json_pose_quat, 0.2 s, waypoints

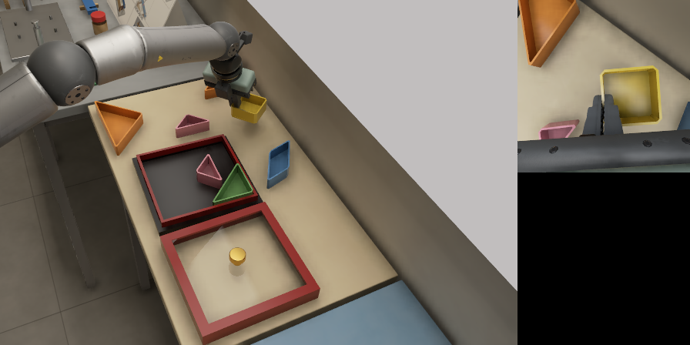R 775 247 80, 26 23 -94, 66 -75 0, 2. Camera 360 -664 853, 33 62 -71, 90 -43 5
{"arm": {"position": [0.775, 0.247, 0.080], "rotation": [0.062, -0.922, -0.345, -0.163], "gripper": 0.002}}

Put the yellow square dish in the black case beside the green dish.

{"arm": {"position": [0.744, 0.217, 0.089], "rotation": [0.063, -0.922, -0.345, -0.163], "gripper": 0.000}}
